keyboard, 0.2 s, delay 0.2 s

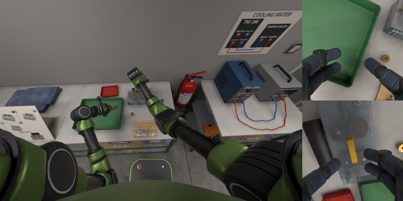R -102 714 569, -3 100 -2, -6 -2 -100, 33, tips 0 -26 145, 12 24 147, -12 24 147. L -289 683 360, -8 89 44, 94 -8 33, 33, tips 0 26 145, 12 -24 146, -12 -24 146. Base. Head 0 57. Camera 1724, 0 84 54, 100 0 0

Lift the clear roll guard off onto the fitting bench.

-
